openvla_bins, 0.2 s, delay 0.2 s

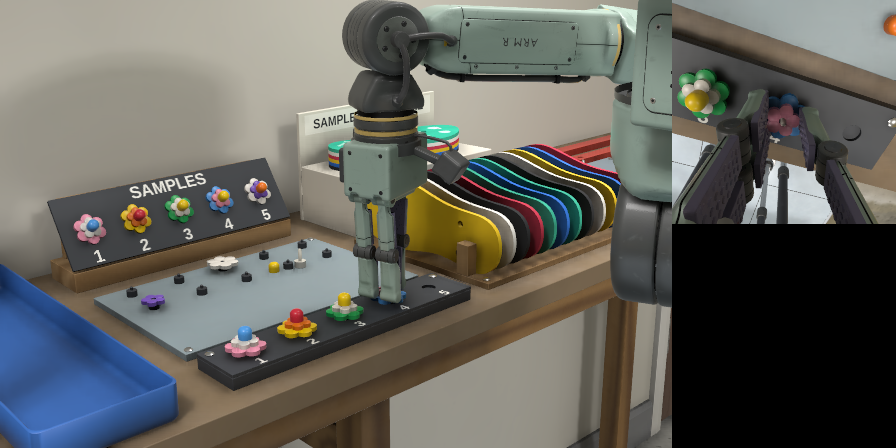R 54 55 917, 3 96 29, 53 -26 81, 22. Base. Camera 357, -3 -96 -29

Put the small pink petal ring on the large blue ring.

128 128 128 128 128 128 78 128 128 128
